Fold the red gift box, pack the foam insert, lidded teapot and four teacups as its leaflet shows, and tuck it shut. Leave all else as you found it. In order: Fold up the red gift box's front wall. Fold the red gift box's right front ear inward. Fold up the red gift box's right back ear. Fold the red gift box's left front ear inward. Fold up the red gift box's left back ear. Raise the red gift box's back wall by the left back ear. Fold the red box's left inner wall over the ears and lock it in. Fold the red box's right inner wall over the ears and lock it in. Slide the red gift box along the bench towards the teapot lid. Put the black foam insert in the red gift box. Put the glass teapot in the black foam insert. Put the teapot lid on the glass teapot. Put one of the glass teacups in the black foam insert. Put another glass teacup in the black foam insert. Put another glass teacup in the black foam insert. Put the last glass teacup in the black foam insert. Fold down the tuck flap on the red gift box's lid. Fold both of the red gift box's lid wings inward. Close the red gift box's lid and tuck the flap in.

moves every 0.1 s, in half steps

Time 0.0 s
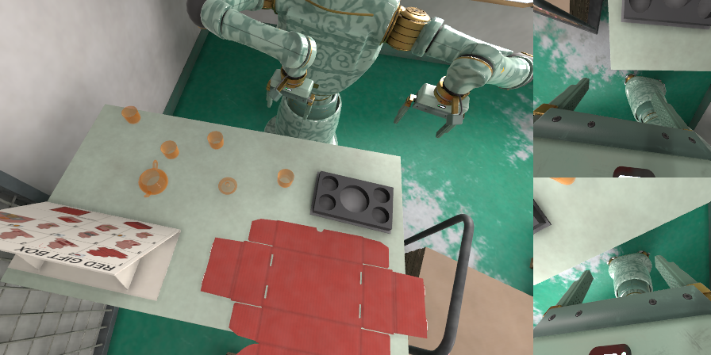C565 R521667385500600499407500538110e460613425 L613654364500600501407500537110e672626394

hold
R500494503 L500494503
R500480503e505468510 L500482503e502482504
R500464503e512444516 L502466504499500501500e502462510
R502450504497500500500e514432520 L502450504e501448511
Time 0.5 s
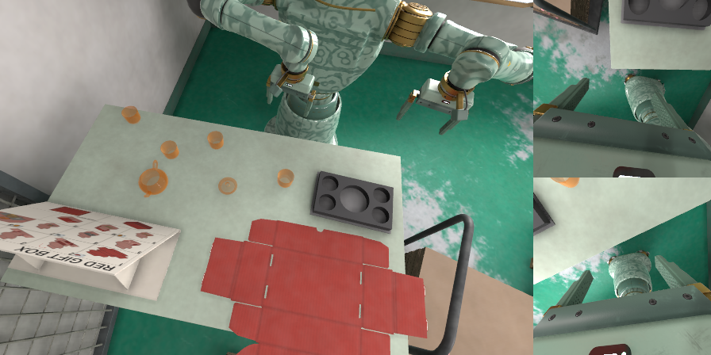C565 R521661385500600499407500538110e461607427 L613649365499600500407499537110e672622395

R502444504e514434520 L502442504e496446507
R500448500e514438518 L499446501e498446506
R500454500e514446515 L500454500e498448509
R501456501e514448515 L501456501e499450507
R501458501e512450513 L500458503e499452507
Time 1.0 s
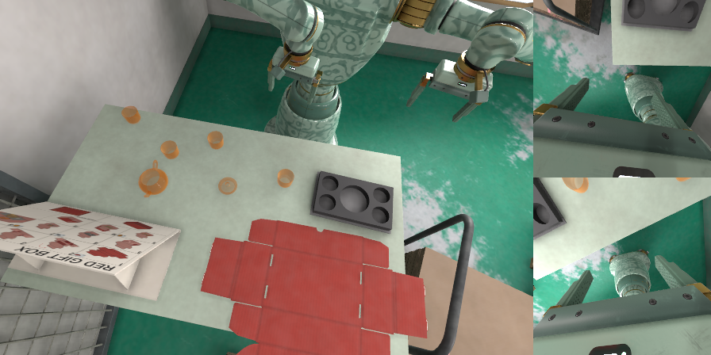C565 R521648386500600498407500538110e465591432 L613636365499600500407499537110e672608397

R500456500e512450513 L499456501e499450507
R499454501e512448513 L499454499e496446507
R499456501e512448513 L500454500e496446507
R499464499501500499500e512456511 L500464500e498452506
R499480499e510468506 L500478497500500500500e499462504
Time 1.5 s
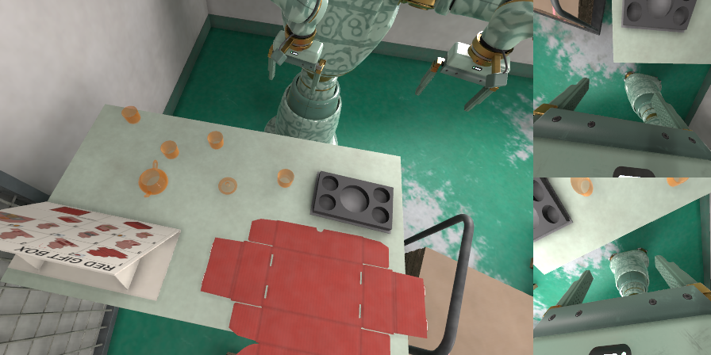C565 R521638385500600499407500538110e468578436 L613625365499600500407499537110e671595399

hold
hold
hold
hold
hold
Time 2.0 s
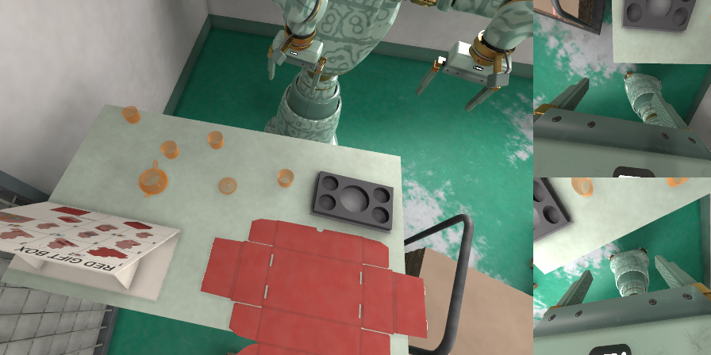C565 R521638385500600499407500538110e468576436 L613625364500600501407499537110e671593400

R501498501
R504500501501502499500
R510504504504506496500
R519510509505510491500e503502497
R528516511506516487500e500506497
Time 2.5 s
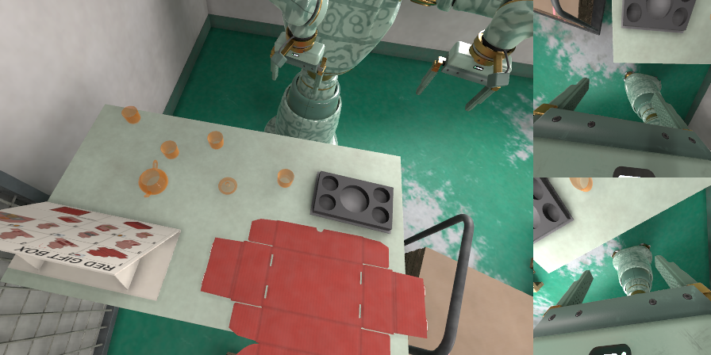C565 R524639386505600502410503543110e469576435 L613625364499600501407499537110e671592400

R539520513509522481500e502510494
R548524515513528477500e501516493
R555524516518534473500e500520494
R565524520522540469500e499522492
R575522521528548466500e499526492
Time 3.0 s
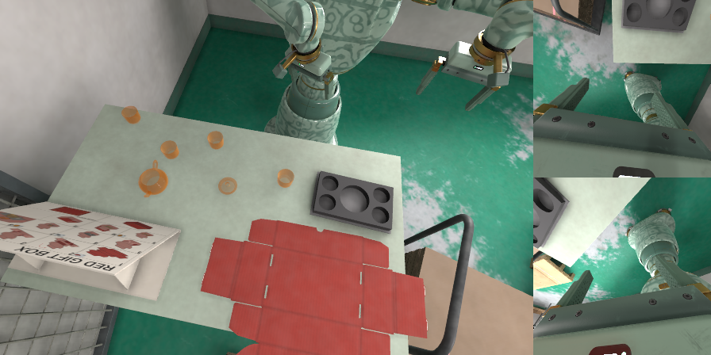C565 R538646390530595512429514569110e469581433 L613625364499600501407499537110e671592400

R580516518533556463500e502530489
R584510513540562461500e499530492
R590502507546568460500e504530490
R592490499550570459500e502532491
R591480484551572457500e502534491
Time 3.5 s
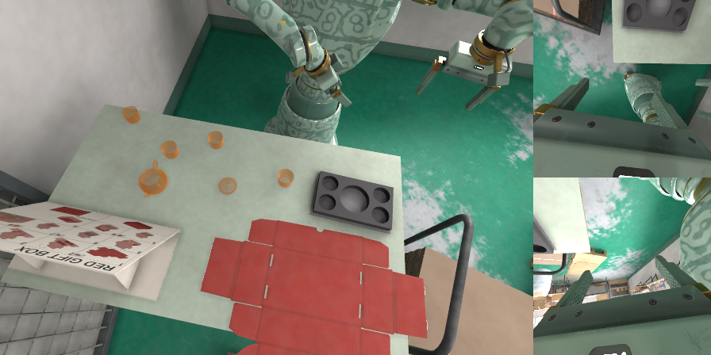C565 R561647392569571515483495598110e471588430 L613625364499600500407499537110e671592400

R589468469552574456500e505532491
R581460457555576455500e508528491
R569460443558578455500e507528493
R552470432564580458500e505532494
R533484423570582460500e509530492
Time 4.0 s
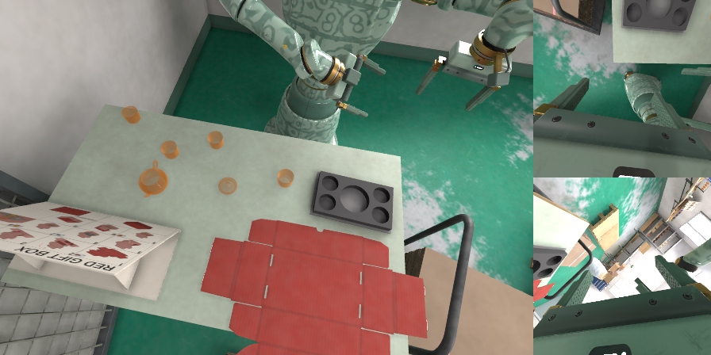C565 R579639378591538486536441573110e473595428 L613625364500600501407499537110e671592400

R515502420574586461500e508528494
R497524425577586467500
R482548433582584474500
R470568447582584476500
R460584464582582482500
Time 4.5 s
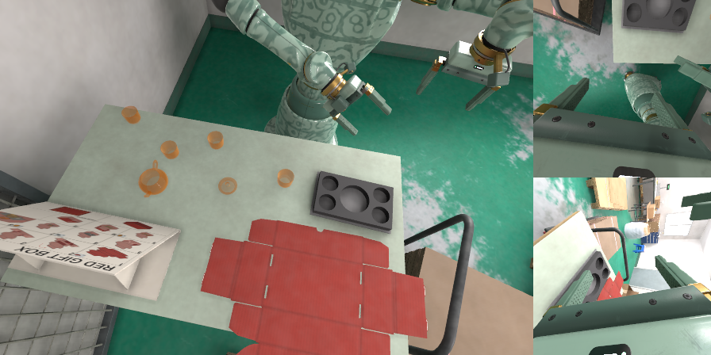C565 R576650360574541447537409482110e477602426 L613625364499600501407499537110e671592400

R455590484580578488500e515526495
R451588502573574495500e514524496
R449582522570568503500e511518496
R450572539564560509500e511510496
R454560552560552513500e515506495
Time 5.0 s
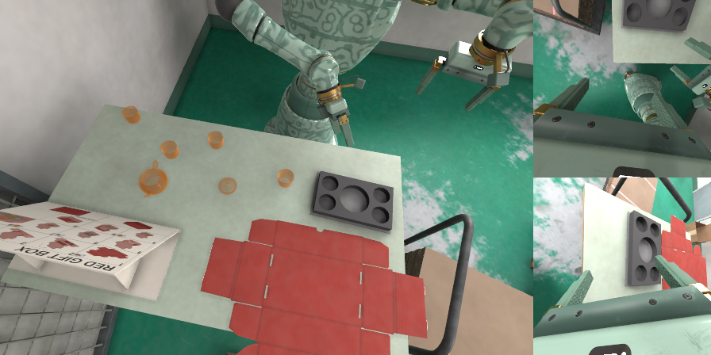C565 R563671364540575448502442419110e479608425 L613625364500600501407499537110e671592400

R457548561556546515500e514504496
R459536565552544517500e511504496
R454524561549544517500e507502498
R451512553546544514500e503502500
R449502543542542513500e499500501
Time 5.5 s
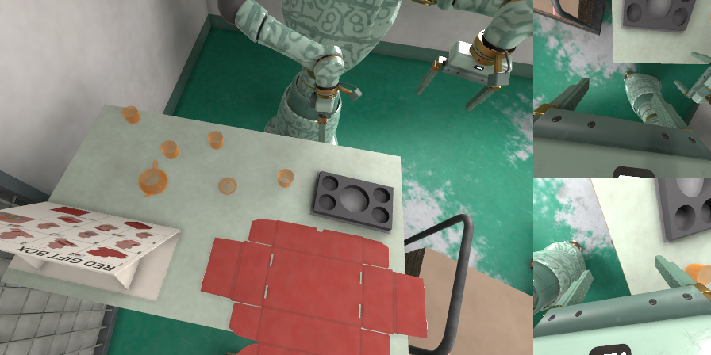C565 R551678379514596476470481407110e481609425 L613625364499600500407499537110e671592400

R451494534535540512500e497500500
R456490528528538511500e494498500
R462486522523532510500e493498502
R469486518520526507500e496498502
R477488514516520506500e499498501
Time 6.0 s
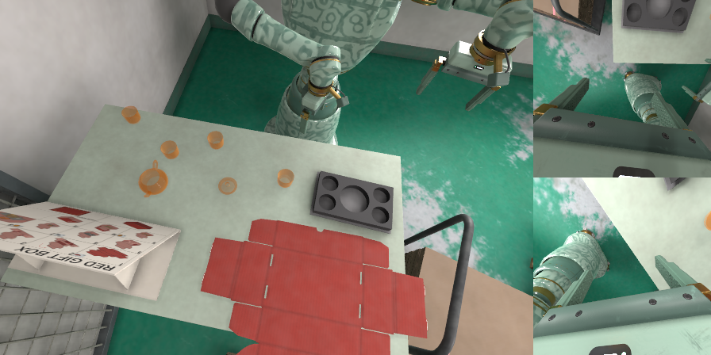C565 R541676385502600496444498417110e479609425 L613625364499600501407499537110e671592400

R484492512512514505500e499500501
R489494506507510504500
R495496503
hold
hold
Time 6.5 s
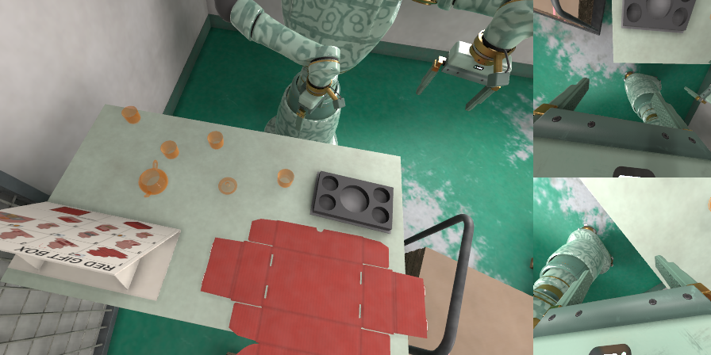C565 R539675387500600500440500420110e479608425 L613625364499600501407499537110e672592400

L468518485497504500500
L434538466495506503496
L411550453493508505500
L403554449492510506497
L400556447489510506500
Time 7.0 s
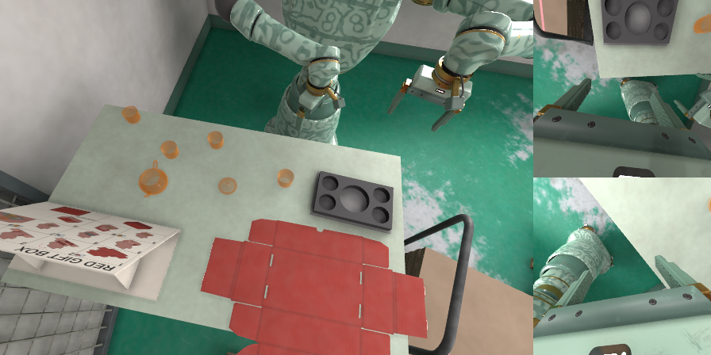C565 R539675387500600500440500420110e479608425 L594636354497600496410499543103e660595390

L400556447488510508500
L397556447488510508500
L397558447488510508495e417548461
L397558447488510508500
L399556445488510508500
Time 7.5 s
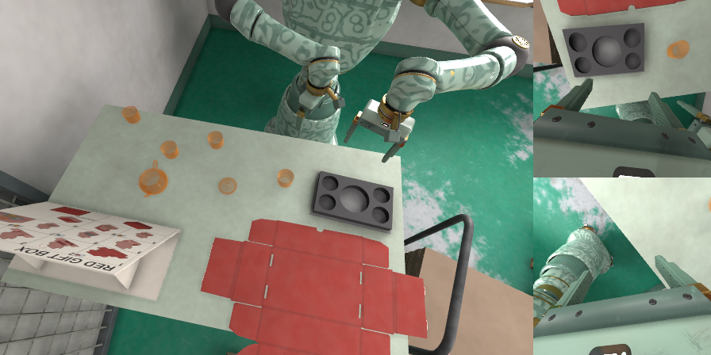C565 R539675387500600500440500420110e479608425 L567652340491599488414498551098e639605379

L399554445486510507500
L399556448488510505500
L399556448488510505500
L402554448486510507497
L409550452488508505500
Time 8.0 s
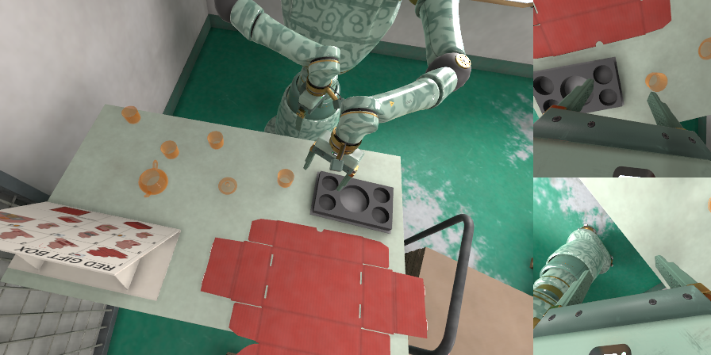C565 R539675387500600500440500420110e479608425 L542667326485597480419500558095e613615377

L422542461490506505500
L453524477492504503500
L484508491
hold
hold
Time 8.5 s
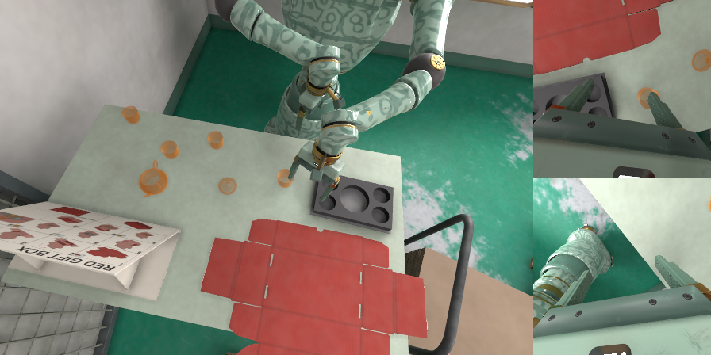C565 R540675387500600500440500420110e479608425 L534671322483596477420501560095e600618379

hold
hold
B502499502
B504498503
B505497504
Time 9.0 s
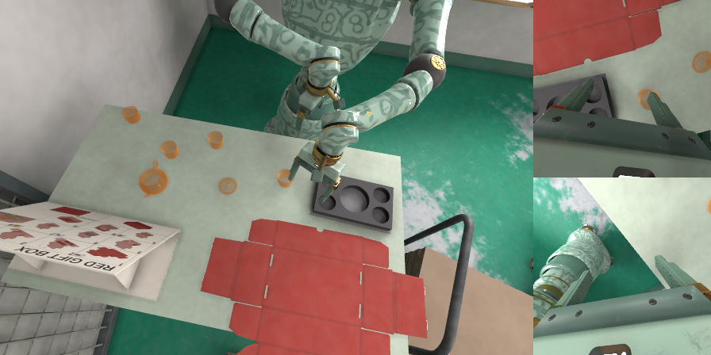C565 R539675386500600500440500420110e478608424 L534671321483596476420501560095e600618378

B506496505
B508496506
B509495507
B510494508
B512494509
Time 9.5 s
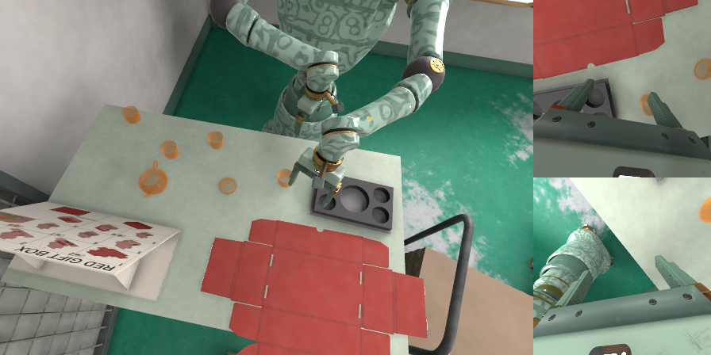C565 R538675382500600500442500418110e476608419 L534671317484596476418501558095e599618376

B513493510
B514492511
B516492512
B517491513
B517490514
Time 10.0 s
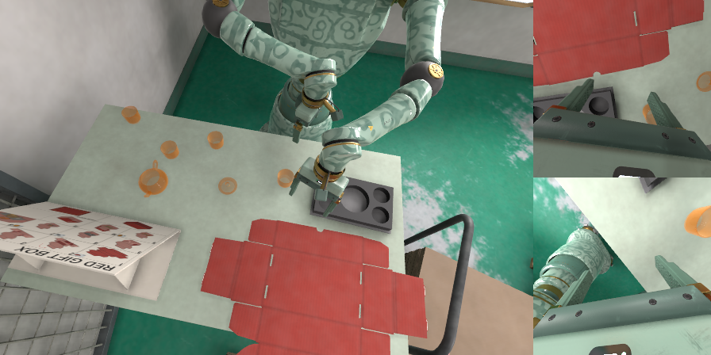C565 R536675375500600500446500416110e473608410 L535671309485596475416501554095e597618372

B518490514
B520490515
B521489516
B521488517
B522488517
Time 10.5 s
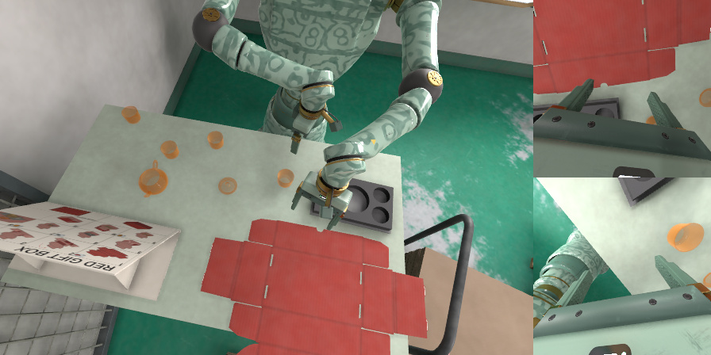C565 R533675365500600500451500413110e469608397 L536671300486596475413501549095e595618366

B523488517
B523488518
B523487518
B524487518
B525487519
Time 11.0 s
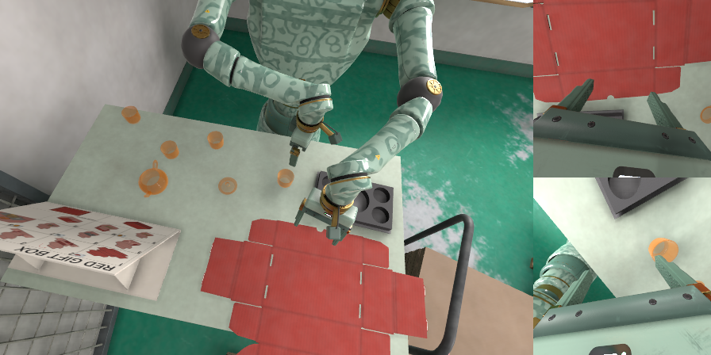C565 R531675354500600500457500410110e465608382 L538671289488596474410501543095e592618359

B525487519
B524487519
B524487519
B525487520
B525487519
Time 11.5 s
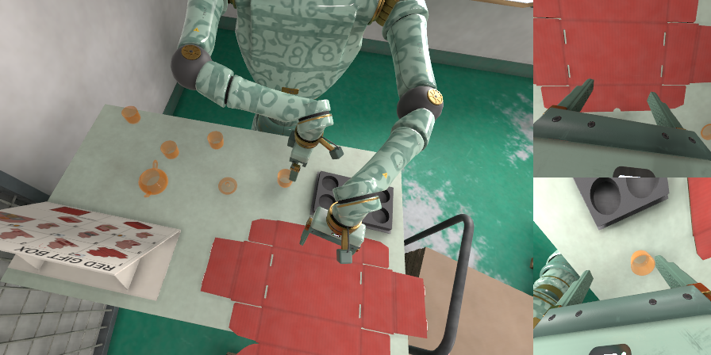C565 R530675342500600500463500407110e462608365 L542671278490596473407501537095e591618351

B525487519
B524487519
B523487518
B523487518
B523488518
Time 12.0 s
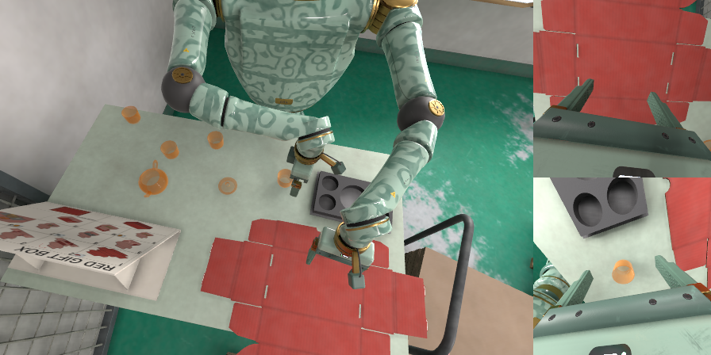C565 R530675331500600500470500405110e460608349 L546671267492596472405501530095e589618344

B522488517
B521488516
B521489516
L499498501 B520490515
B519490515
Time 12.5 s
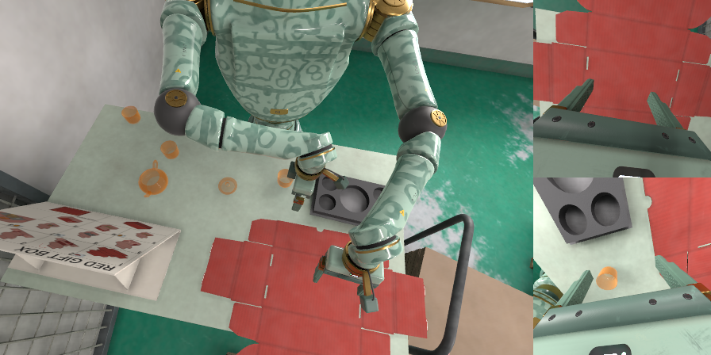C565 R530675321500600500475500403110e459608334 L549671259493596472403501525095e589618337

B517490514
B516491513
B516492512
B515492511
B513493510
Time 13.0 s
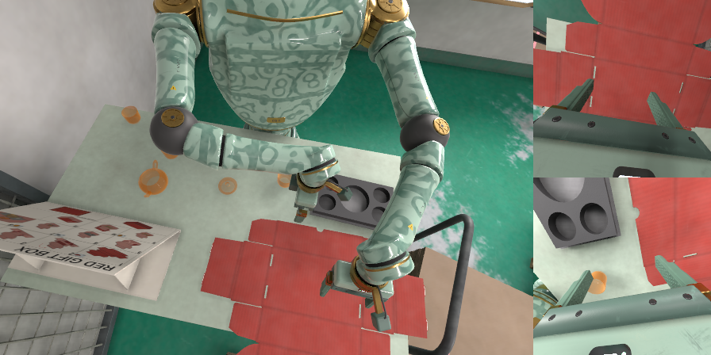C565 R531675313500600500480500402110e459608323 L553671251495596472402501520095e589618332

B512494509
B511494508
B509495507
B507496506
B506496505
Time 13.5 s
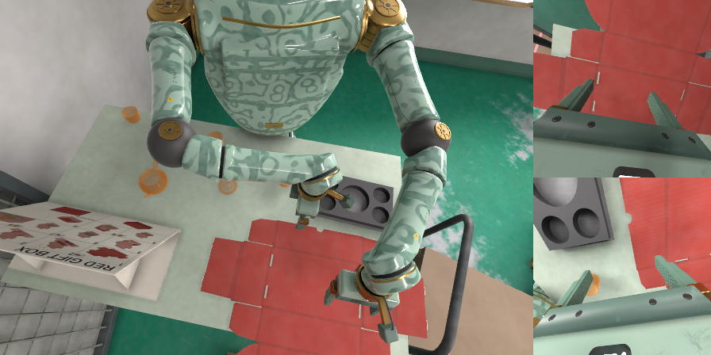C565 R531675308500600500482500402110e460608316 L555671248496596472402501517095e589618329

B505497504
B504498503
hold
hold
hold
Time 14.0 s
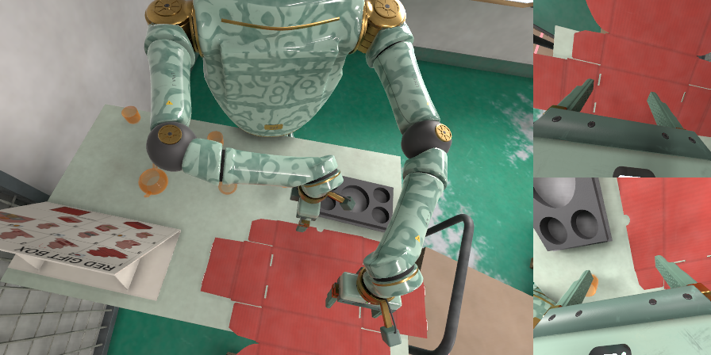C565 R531675307500600500483500401110e460608314 L556671247496596472401501517095e589618328

R497520503500500500460 L497520500
R496540502500500500460 L496542499499502501500
R497550500500500500460 L496554499
R500544500 L497548500
R500528503 L499528501
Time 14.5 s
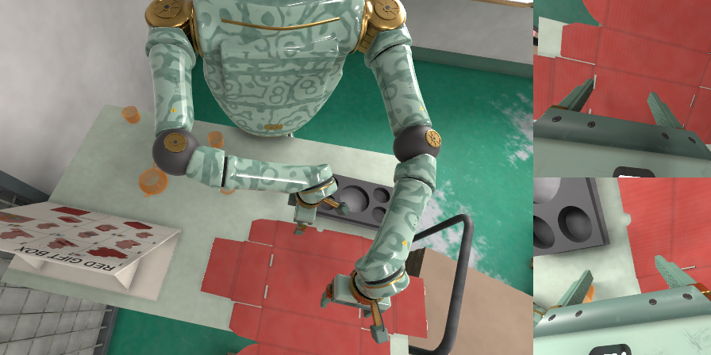C565 R531685307500600500483500401105e460614315 L555682247495596471402500518095e586623329

hold
R499500501499500499460 L499498501
R500498500499500499460
R500498500500502500460
R501498501500502500470
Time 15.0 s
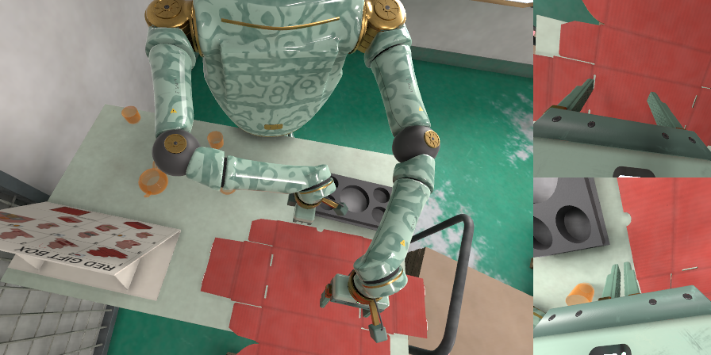C565 R531685307500600500483500402008e460615315 L555682247495596471402500518095e586623329

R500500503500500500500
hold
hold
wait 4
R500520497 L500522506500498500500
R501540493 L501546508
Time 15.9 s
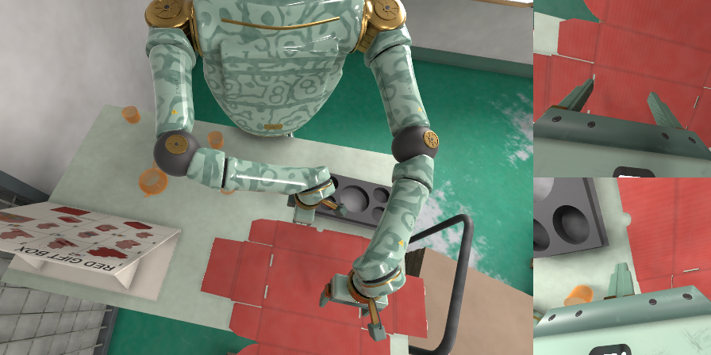C565 R531687307500600500483500402000e460616315 L555684247495596471401500517095e586624329

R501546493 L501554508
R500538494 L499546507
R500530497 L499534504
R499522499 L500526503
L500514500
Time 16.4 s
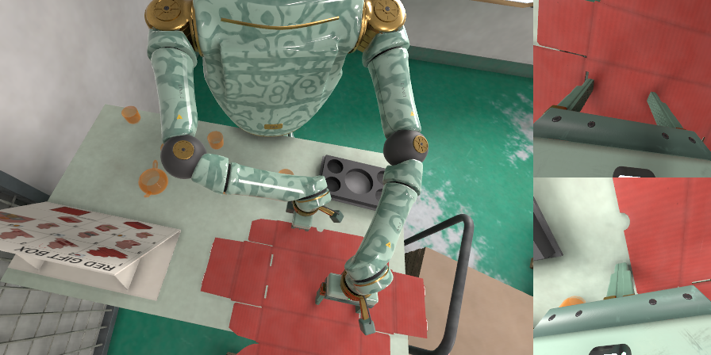C565 R531696306500600500483500402000e461622316 L555695248495596471401500517095e584629330

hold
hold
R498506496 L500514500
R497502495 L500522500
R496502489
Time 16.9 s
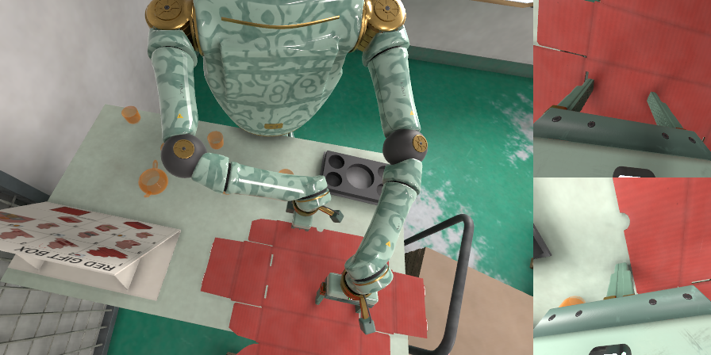C565 R531696306500600500483500401000e461622316 L555695248495595470401500517095e584630330

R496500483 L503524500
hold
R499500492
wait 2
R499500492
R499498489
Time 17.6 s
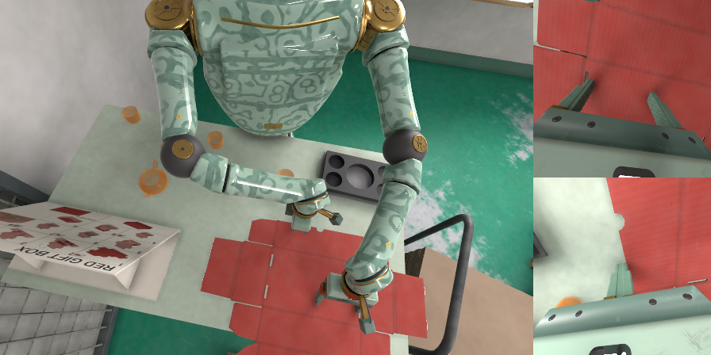C565 R530696304500600500483500402000e461623316 L555695248495595470401500517095e584630330

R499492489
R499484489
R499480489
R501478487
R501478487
